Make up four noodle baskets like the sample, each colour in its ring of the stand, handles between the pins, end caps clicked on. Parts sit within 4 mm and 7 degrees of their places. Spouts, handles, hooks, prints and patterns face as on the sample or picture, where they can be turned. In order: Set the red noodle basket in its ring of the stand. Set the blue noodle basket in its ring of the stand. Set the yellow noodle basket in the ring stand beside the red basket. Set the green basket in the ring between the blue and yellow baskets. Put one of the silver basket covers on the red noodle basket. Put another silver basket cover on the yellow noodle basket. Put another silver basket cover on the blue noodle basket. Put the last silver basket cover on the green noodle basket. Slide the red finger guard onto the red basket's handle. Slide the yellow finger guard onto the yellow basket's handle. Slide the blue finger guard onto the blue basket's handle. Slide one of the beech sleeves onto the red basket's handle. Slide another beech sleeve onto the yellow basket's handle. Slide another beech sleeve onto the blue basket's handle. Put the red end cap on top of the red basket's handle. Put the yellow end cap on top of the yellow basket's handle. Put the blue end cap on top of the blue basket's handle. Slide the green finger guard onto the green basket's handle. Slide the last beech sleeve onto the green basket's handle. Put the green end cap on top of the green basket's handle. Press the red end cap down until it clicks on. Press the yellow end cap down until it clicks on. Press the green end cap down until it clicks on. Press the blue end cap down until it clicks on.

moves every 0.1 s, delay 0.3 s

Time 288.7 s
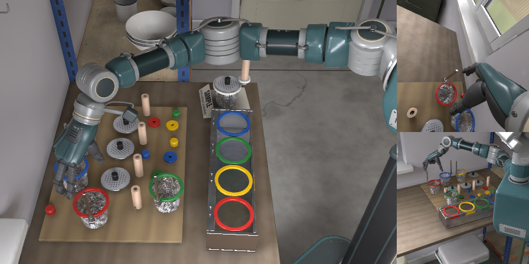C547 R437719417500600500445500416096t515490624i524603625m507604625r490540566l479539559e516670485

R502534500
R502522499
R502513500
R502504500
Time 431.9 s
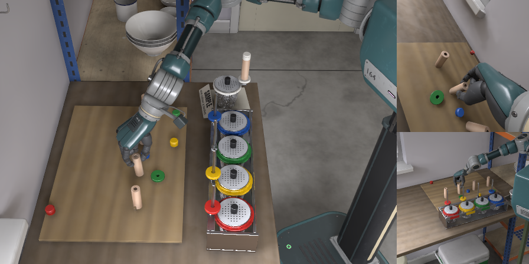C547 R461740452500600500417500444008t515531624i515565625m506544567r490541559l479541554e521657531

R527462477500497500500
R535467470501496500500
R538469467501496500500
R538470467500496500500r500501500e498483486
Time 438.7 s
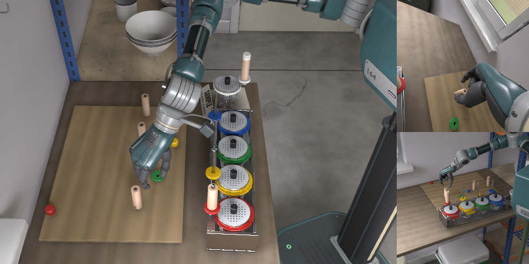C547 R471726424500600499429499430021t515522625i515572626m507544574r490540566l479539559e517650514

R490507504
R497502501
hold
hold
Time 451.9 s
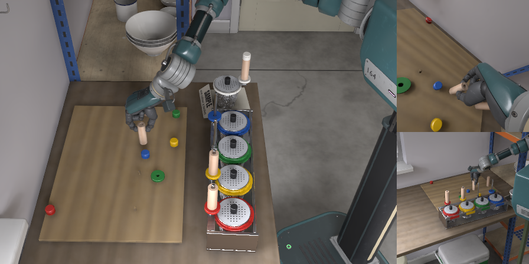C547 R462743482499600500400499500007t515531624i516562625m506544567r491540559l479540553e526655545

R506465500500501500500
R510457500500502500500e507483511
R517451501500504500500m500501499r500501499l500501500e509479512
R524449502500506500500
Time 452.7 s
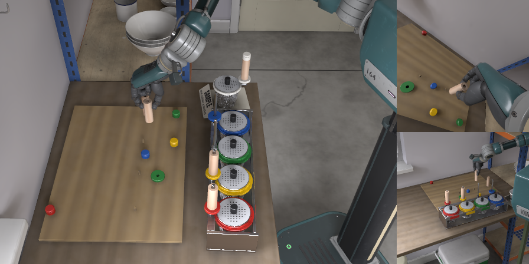C547 R470716483499600500400499509008t515531624i516562625m506545563r490542556l478542551e532645553

R546464505501512500500e509487508
R548467505501513500500e508486506
R552474505501514499500
R553480505500515499500
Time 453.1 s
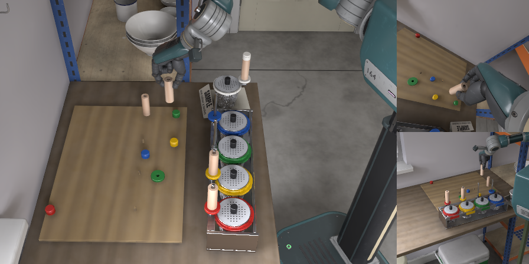C547 R486699484499600500403499524008t515531624i516562625m506545563r490542556l478542551e537640557

R549492504500514499500
R541503504501512499500
R529508502501508499500
R518506501501505499500
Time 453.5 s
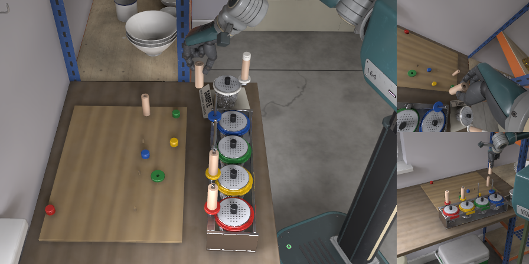C547 R504691486499600500408499540008t515531624i516562625m506545563r490542556l478542551e538636558

hold
R504500499500501500500
R502500499
hold
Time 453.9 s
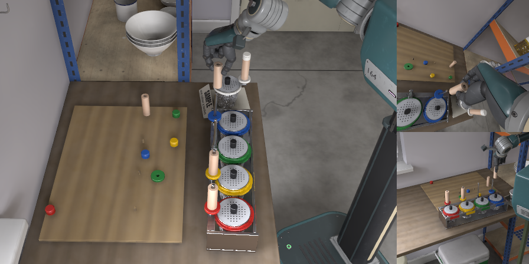C547 R514693487500600500413500549008t515531624i516562625m506545563r490542556l478542551e537636556

hold
hold
R499502494e498497497
R497505489499500501500e495497493
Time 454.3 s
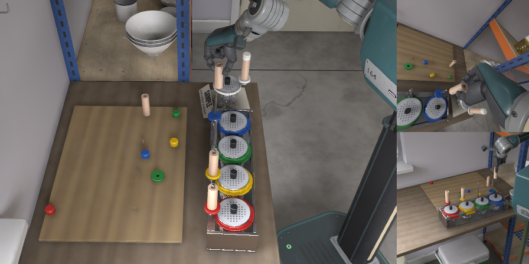C547 R514694487500600500413500550008t515531624i516562625m506545563r490542556l478542551e537636556

R498507489
R500508494
R501507498
R502505500
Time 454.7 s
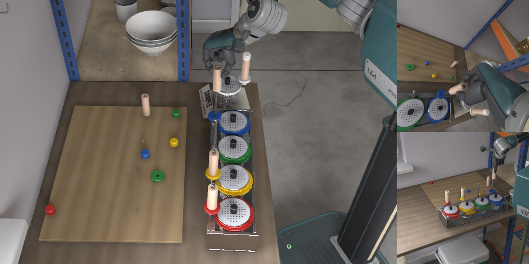C547 R513695484499600499413500550008t515531624i516562625m506545563r490542556l478542551e535635554

R502503500
hold
hold
R501499499
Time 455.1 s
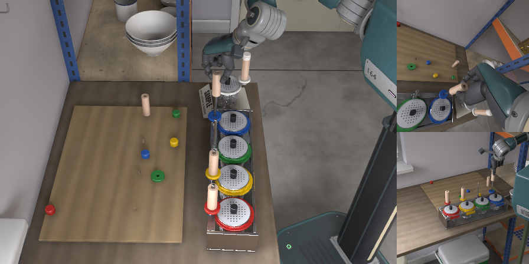C547 R513698484499600499413499550008t515531624i516562625m506545563r490542556l478542551e534636553

hold
hold
hold
R502508499
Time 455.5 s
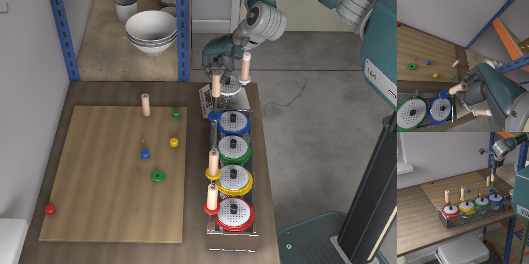C547 R513698484499600499413499550008t515531624i516562625m506545563r490542556l478542551e534636553

R502518499
R502527499
R501530500
R502530500e496511498
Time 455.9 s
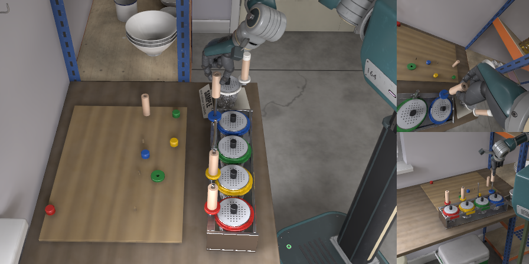C547 R513701484499600499413499550008t515531624i516562625m506545563r490542556l478542551e533638552

R502527500e496509497
R502519500
R502512500499500500500
hold
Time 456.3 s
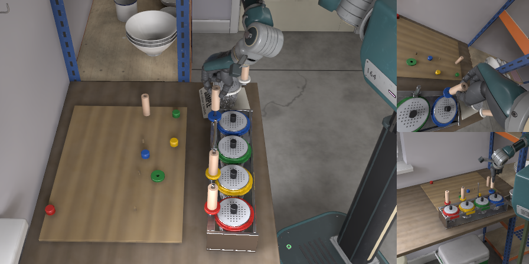C547 R513712484499600500413499550008t515531624i516562625m506545563r490542556l478542551e532641551

hold
R501500499
hold
hold
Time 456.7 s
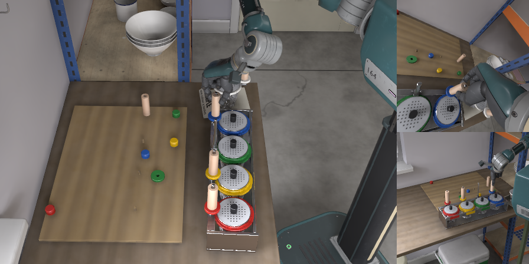C547 R513716484499600499413500550008t515531624i516562625m506545563r490542556l478542551e531644551

hold
Rt501508498i501493498r500501500
R502500499t500503499i500498499
R502501499t500499500i500501500r500499500
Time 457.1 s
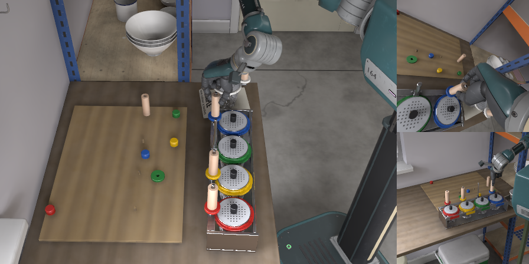C547 R513717484499600499413500550008t515531624i516562625m506545563r490542556l478542551e531644550

Rt500498500i500501500r500499500
Rt500498500i500501500
R501497499t500498500i500502500
R501490500t500495500i500506500m500500502r500500501l500499501
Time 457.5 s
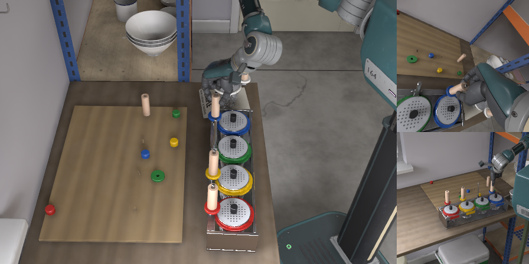C547 R513717484499600499413500550010t515529624i516564625m506545563r490542556l478542551e531644550

R501481500t500494500i500507500m500499506r500498503l500498504
R502472500m500498507r500499506l500499503
R502466499m500499507r500499504l501499505
R502467499m500500505e508484505
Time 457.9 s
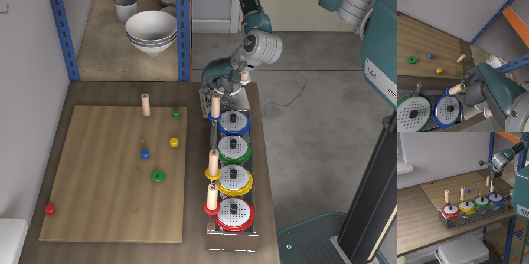C547 R513714484499600499413500550017t515524624i516569625m506544565r490541558l478540553e532643551

R501472499501500500500m500501504r500500502l501499504e506486504
R502480499r500500502l500500502
R502488499501499500500r500500502l500500502
Ri499500500r500500502
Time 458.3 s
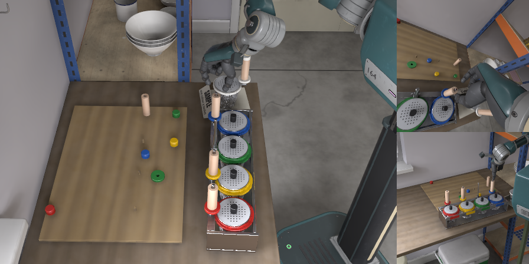C547 R513701484499600499413500550020t515522624i516572625m506543573r490540562l479539558e534637553

Rr500500502
hold
hold
B500500504
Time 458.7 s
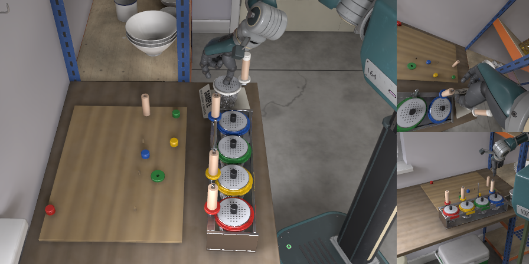C547 R513698484499600500413500549021t515522624i515572625m506544574r490540565l479539560e534636553

B500502515
B500504531
B501507548
B501508561
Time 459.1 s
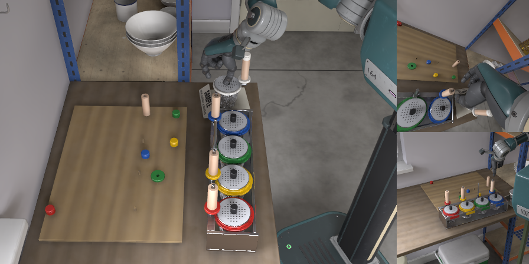C547 R513698483499600500412500548021t515522624i515572625m506544574r490540566l479539560e533636552

R501499499 B502510570
B501510575
B501510576
B501510573
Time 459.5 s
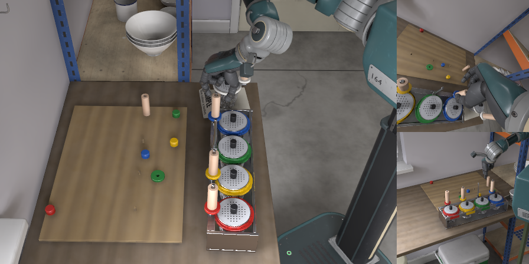C547 R513698464499600500407500536021t515522624i515572625m506544574r490540566l479539560e526636538

B501509566
B501508555
B500505541
B500503524
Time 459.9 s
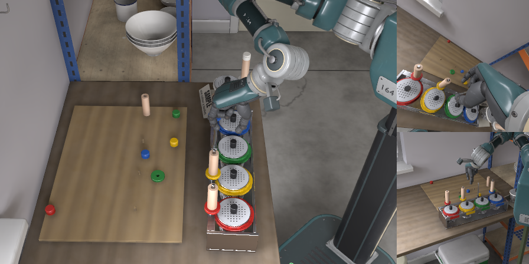C547 R520698433499600499401499513021t515522624i515572625m506544574r490540566l479539560e515636505

B500501511
B502500512
B505499525
B507499544
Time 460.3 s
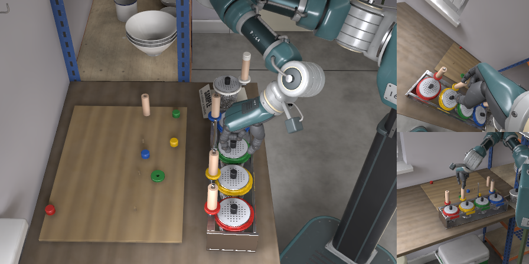C547 R524698423499600499400499505021t515522624i515572625m506544574r490540566l479539560e513636494

B510499559
B511499569
B512498575
B512498577
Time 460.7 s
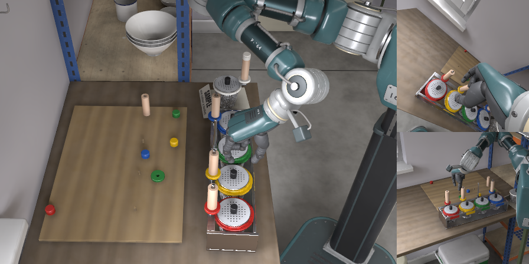C547 R527698410500600499400500495021t515522624i515572625m506544574r490540566l479539560e508636479

B512498574
B511499567
B509499557
B506500544
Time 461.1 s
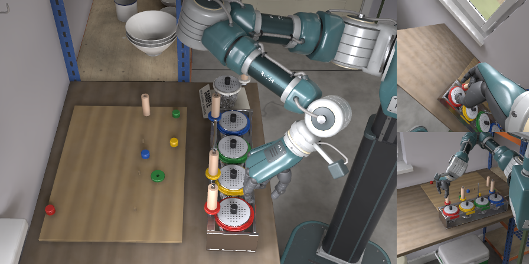C547 R537698385500600499403500474021t515522624i515572625m506544574r490540566l479539560e504636449

B504500528
hold
hold
hold
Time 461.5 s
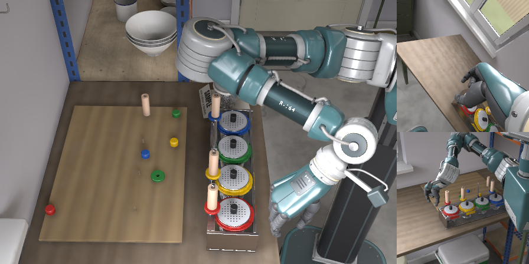C547 R547698371500600499408500461021t515522624i515572625m506544574r490540566l479539560e506636430

hold
hold
R500500500
R490503501500501500500
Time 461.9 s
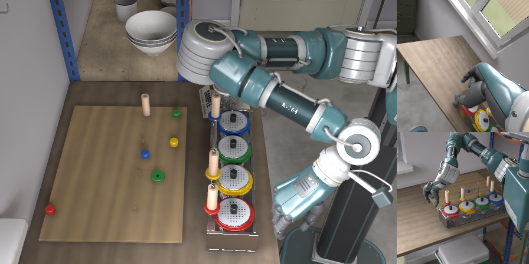C547 R547698371500600499408499461021t515522624i515572625m506544574r490540566l479539560e506636430

R477507503500503500500
R462511504500505500500
R452514504500506500500
R446516504500507500500
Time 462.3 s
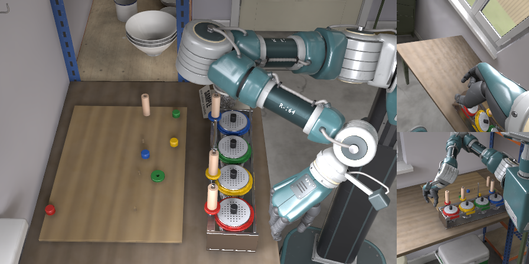C547 R542699371500600499407500463021t515522624i515572625m506544574r490540566l479539560e504638434

R445516504500507500500e494517539
R446516504499507501500e496515536
R446516504499506501500e498515531
R446517506500506501500e499515527
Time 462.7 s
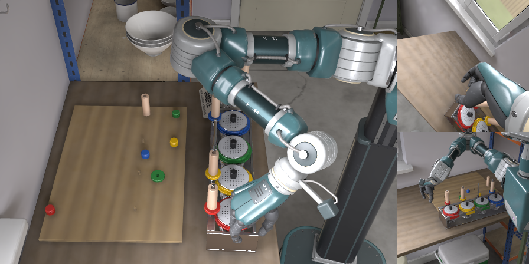C547 R521706373501600500404500471021t515522624i515572625m506544574r490540566l479539560e501646449

R445516507500507500500e500512523
R445516508500507500500e501509518
R445516509499507501500
R446516511499507501500
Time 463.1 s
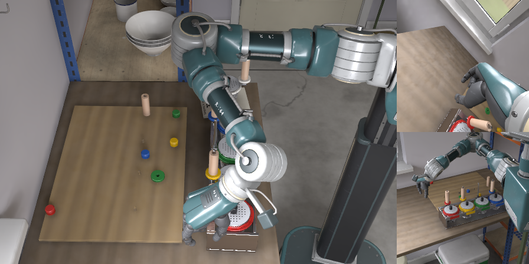C547 R498713375500600500402500480021t515522624i515572625m506544574r490540566l479539560e500651459

R447516512500507501500
R447516513500507500500
R448517515500507500500
R448517518499507501500
